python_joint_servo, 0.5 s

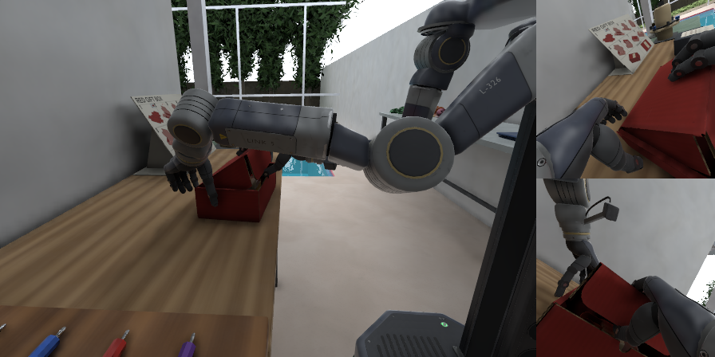R joints -4 14 -43 90 -72 -53 77, 570 -10 885, 79 -7 -61, 61 -5 79, 54, tips 16 19 124, 21 88 126, 4 89 125, -13 89 122, -28 96 106. L joints 11 58 -28 41 62 -68 -37, 672 79 843, -8 -28 -96, -73 67 -13, 78, tips 15 0 125, 21 -93 125, 4 -93 125, -12 -94 122, -27 -93 108. Torso joints 526. Base. Camera 462 631 1064, 10 -94 -32, -99 -10 -1
right.servo_j([-0.063, 0.239, -0.743, 1.570, -1.261, -0.923, 1.341])
right.gripper.move(0.054)
right.move_thumb(0.016, 0.019, 0.124)
right.move_index(0.021, 0.088, 0.126)
right.move_middle(0.004, 0.089, 0.125)
right.move_ring(-0.013, 0.089, 0.122)
right.move_little(-0.028, 0.096, 0.106)
left.servo_j([0.193, 1.019, -0.483, 0.720, 1.085, -1.187, -0.652])
left.gripper.move(0.078)
left.move_thumb(0.015, 0.000, 0.125)
left.move_index(0.021, -0.093, 0.125)
left.move_middle(0.004, -0.093, 0.125)
left.move_ring(-0.012, -0.094, 0.122)
left.move_little(-0.027, -0.093, 0.108)
torso.move(0.526)
base.move(0.000, 0.000, 0.000)

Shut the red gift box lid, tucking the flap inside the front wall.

right.servo_j([-0.063, 0.238, -0.737, 1.609, -1.219, -0.927, 1.293])
right.gripper.move(0.063)
right.move_thumb(0.016, 0.014, 0.124)
right.move_index(0.021, 0.093, 0.126)
right.move_middle(0.004, 0.093, 0.125)
right.move_ring(-0.013, 0.095, 0.122)
right.move_little(-0.028, 0.098, 0.106)
left.servo_j([0.193, 1.019, -0.483, 0.719, 1.085, -1.187, -0.653])
left.move_thumb(0.016, 0.000, 0.125)
left.move_middle(0.004, -0.094, 0.125)
left.move_little(-0.028, -0.094, 0.107)
